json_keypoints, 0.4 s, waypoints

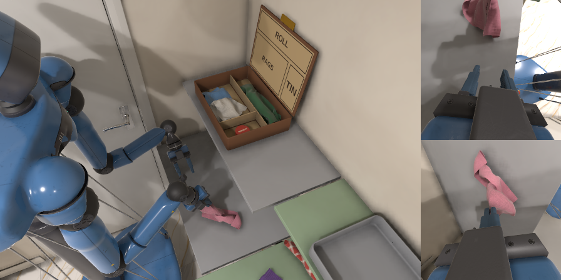R 448 -97 127, 48 11 -87, -85 -17 -50, 2. L 417 102 94, 7 -67 -74, -100 -5 -5, 49. Base. Camera 303 -669 1196, 20 63 -75, 93 -36 -5
{"right": {"points": [390.3, -110.2, 230.7, 457.9, -95.0, 132.1, 439.1, -98.9, 121.1]}, "left": {"points": [407.8, 181.8, 182.9, 382.4, 99.9, 92.2, 450.8, 103.3, 95.9]}, "base": [0.0, 0.0, 0.000]}

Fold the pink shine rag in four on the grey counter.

{"right": {"points": [389.2, -87.4, 255.0, 447.4, -82.4, 149.7, 428.9, -84.0, 141.3]}, "left": {"points": [407.8, 181.9, 182.9, 382.5, 100.0, 92.2, 450.9, 103.4, 95.9]}, "base": [-0.1, 0.0, 0.000]}
